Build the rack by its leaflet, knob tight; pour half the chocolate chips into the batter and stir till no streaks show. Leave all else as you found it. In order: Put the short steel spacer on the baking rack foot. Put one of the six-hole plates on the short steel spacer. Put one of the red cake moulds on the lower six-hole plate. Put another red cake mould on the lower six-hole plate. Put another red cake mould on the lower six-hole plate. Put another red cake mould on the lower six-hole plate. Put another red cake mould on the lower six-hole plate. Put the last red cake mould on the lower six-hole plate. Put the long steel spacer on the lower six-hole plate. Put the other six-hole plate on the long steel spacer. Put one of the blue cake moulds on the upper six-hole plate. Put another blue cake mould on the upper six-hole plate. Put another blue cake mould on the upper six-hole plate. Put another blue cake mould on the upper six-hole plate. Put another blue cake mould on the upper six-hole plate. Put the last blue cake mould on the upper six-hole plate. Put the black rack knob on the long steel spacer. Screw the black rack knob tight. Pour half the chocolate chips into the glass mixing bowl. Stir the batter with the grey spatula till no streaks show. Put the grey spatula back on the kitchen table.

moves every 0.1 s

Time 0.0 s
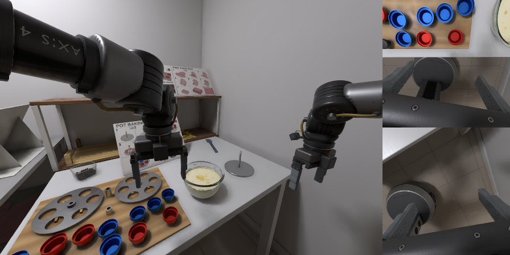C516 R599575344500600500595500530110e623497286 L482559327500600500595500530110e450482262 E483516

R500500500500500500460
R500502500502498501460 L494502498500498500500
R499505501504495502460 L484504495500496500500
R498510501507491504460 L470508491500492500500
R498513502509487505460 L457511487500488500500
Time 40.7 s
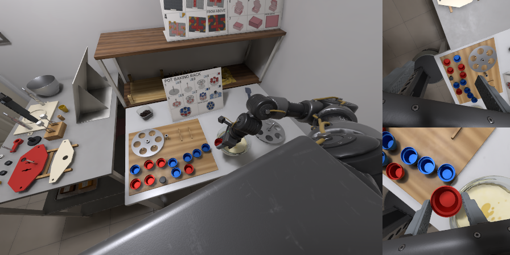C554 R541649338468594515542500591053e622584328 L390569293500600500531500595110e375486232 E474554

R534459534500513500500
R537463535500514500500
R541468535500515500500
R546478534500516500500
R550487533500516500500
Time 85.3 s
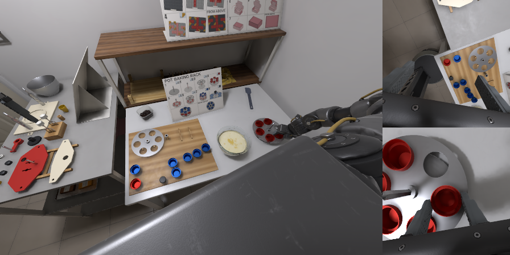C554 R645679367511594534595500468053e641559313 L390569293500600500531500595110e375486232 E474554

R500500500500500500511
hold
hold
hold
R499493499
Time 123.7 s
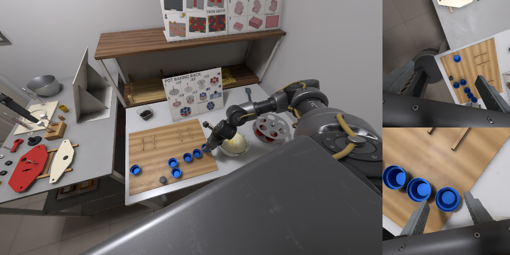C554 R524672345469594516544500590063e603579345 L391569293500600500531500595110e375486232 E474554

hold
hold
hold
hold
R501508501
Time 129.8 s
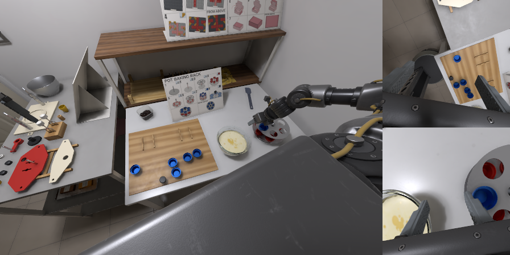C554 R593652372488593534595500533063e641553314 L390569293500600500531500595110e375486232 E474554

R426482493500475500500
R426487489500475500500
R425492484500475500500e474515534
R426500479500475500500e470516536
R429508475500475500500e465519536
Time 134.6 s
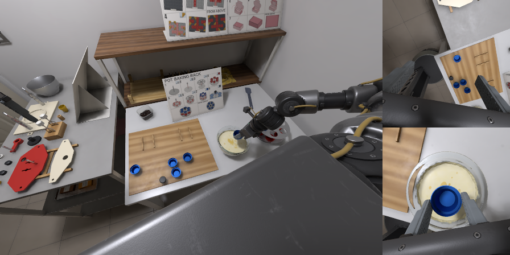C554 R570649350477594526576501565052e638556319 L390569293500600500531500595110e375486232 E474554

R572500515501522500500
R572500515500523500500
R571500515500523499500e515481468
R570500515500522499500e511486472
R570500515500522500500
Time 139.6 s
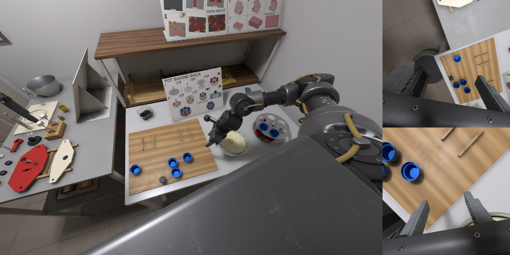C554 R522659342466594509526500596063e607573345 L390569293500600500531500595110e375486232 E474554

R441526469500478500500
R442525470500479500500
R447524472500481500500
R461522479500486500500e458520505
R476520486500491501500
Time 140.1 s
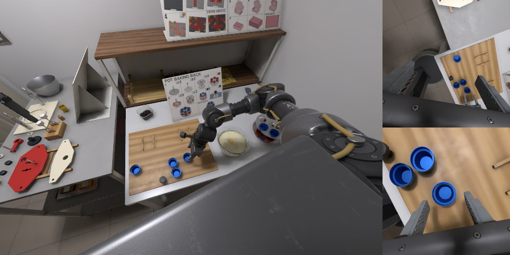C554 R498671330465594498496500600063e580587351 L391569293500600500531500595110e376486232 E474554

R490512494500496501500
hold
hold
hold
hold
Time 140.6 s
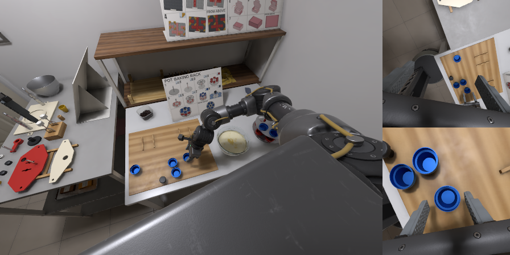C554 R497673329464593497494500600063e578589351 L390569293500600500531500595110e375486232 E474554

R500507500
R500515501
R500520501
R500518501
R501512500
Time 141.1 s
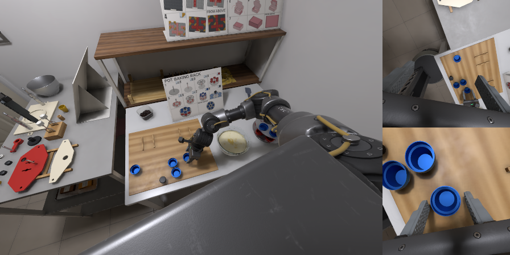C554 R497680329465593497494501600063e578593349 L390569293500600500531500595110e375486232 E474554

R500505500
hold
hold
R500500500500500499477
hold
hold
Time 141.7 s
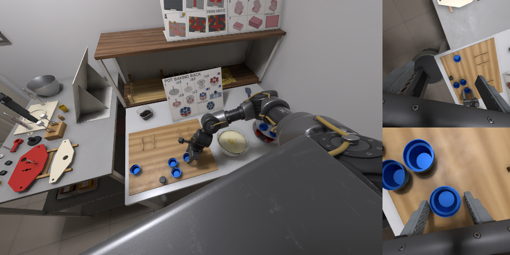C554 R496680329465594497494500600063e577594349 L390569293500600500531500595110e375486232 E474554

hold
hold
hold
hold
hold
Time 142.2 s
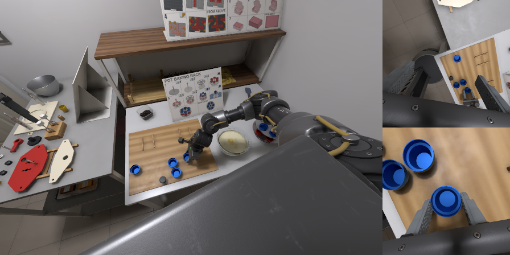C554 R497680329465594497494500600051e577594349 L390569293500600500531500595110e375486232 E474554

R500493500
R500482500
R509470504500503501500
R524463512500509500500
R541463521500515500500e542467502
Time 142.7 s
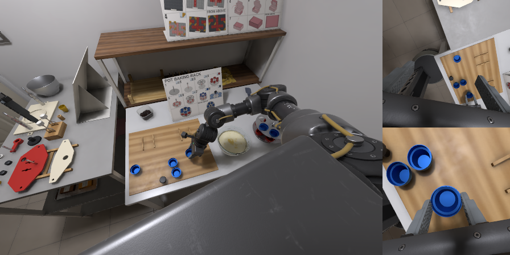C554 R502669332465594500501500600051e582588350 L391569293500600500531500595110e376486232 E474554

R552466527500519500500
R559469530500521500500
R561470530500522500500
R562472531500523499500
R562473531500523499500
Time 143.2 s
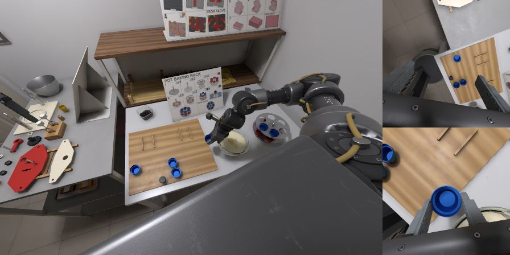C554 R530654346467594513536500593051e610571344 L390569293500600500531500595110e375486232 E474554

R562476531500522500500
R564479532500523500500
R566485532500523500500
R566490532500524500500
R567495533500524500500
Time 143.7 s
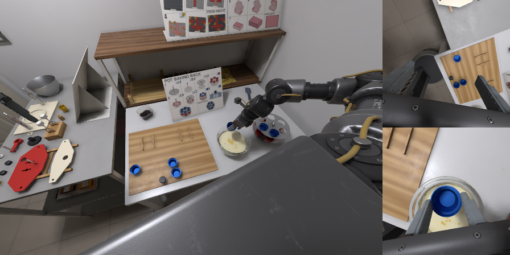C554 R562646362474594524569501572051e632559327 L390569293500600500531500595110e375486232 E474554

R566499533500524500500
R567505532500524499500
R567509532501525499500
R567512532501525499500
R567514532501524500500
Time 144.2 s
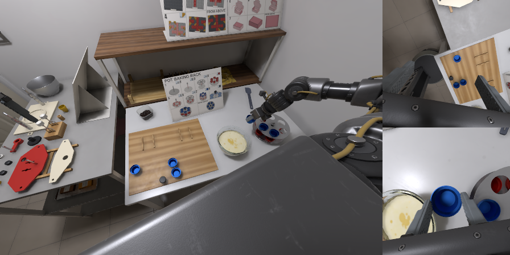C554 R594649378486594532592500539051e640554316 L390569293500600500531500595110e375486232 E474554

R565516531500523500500
R563515529500522499500
R553514524500519499500
R538513517501514499500
R521511510501508499500
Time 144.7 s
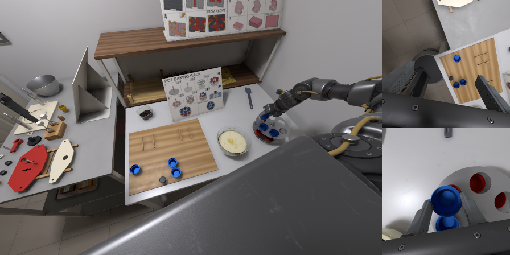C554 R619656390497594535600500509051e639555317 L390569293500600500531500595110e375486232 E474554

hold
R502501500500501500500
R499500499
hold
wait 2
R499508500
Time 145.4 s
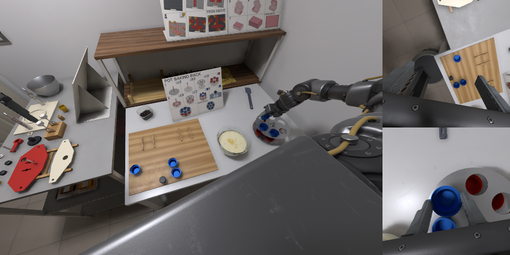C554 R620657390498594535600500507051e639556318 L390569293500600500531500595110e375486232 E474554

R499516500
R499521500
R500520500
R500513500
hold
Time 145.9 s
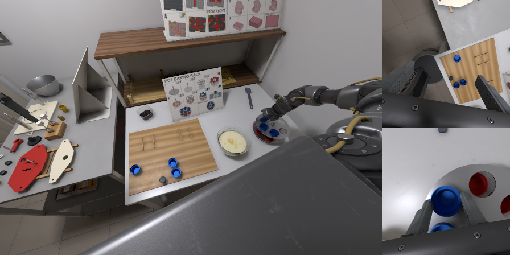C554 R620665390498594535600500507051e636560320 L390569293500600500531500595110e375486232 E474554

hold
hold
hold
R500500500500500500512
hold
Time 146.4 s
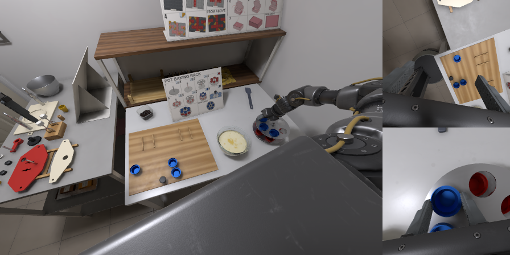C554 R620665390498594535600500507055e637560320 L390569293500600500531500595110e375486232 E474554

hold
hold
R499498499
R498488499
R493479497501499500500
R476478490503495501500
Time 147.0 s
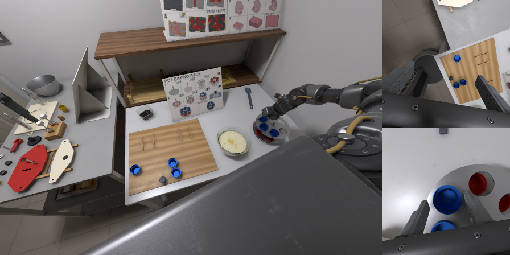C554 R619662390498593535600500507063e638558319 L390569293500600500531500595110e375486232 E474554

R457485482506490503500
R445491477508487504500
R443493475509487503500
R441494475509487503500
R442494475508487504500
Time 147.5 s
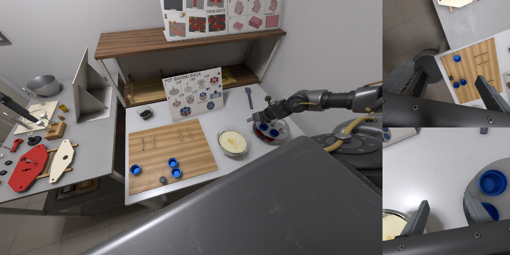C554 R595656380486588545597502526063e641555315 L390569293500600500531500595110e375486232 E474554

R443494476508487504500
R442494475508487504500
R441495474509486504500
R441496474509486504500
R442498475509487503500
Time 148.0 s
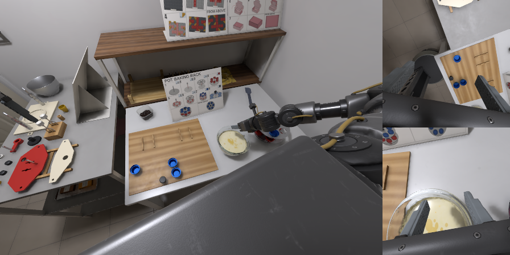C554 R567654367470580552588502547063e639560317 L390569293500600500531500595110e375486232 E474554

R441499475508487503500e485525516
R443501474506487502500
R442503473503487500500
R443506472500487497500
R443507472497487495500
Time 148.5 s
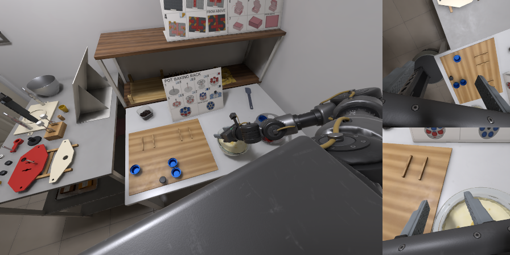C554 R539655354458576550576499565063e629574326 L390569293500600500531500595110e375486232 E474554

R444509471495487494500e455524536
R445511471494487493500
R445512472494487492500
R446513472494487492500
R447514473495488492500
